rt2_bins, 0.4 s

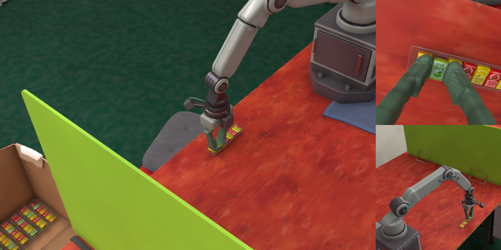R 485 -125 24, 0 -1 -100, -100 0 0, 16. Camera 1231 516 1041, -51 -51 -69, -67 74 -5

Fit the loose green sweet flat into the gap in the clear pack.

0 128 128 131 128 127 128 176
